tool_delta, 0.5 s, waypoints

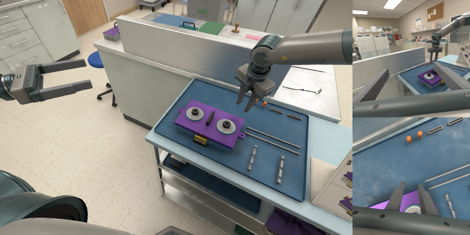R 281 486 490, 9 98 15, 51 9 -86, 37. L -284 293 435, 89 7 46, 46 -4 -89, 128. Base. Camera 599, 0 76 65, 100 0 0

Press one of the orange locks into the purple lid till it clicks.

R652465561509531440498 L500500500500500500500 B500500500
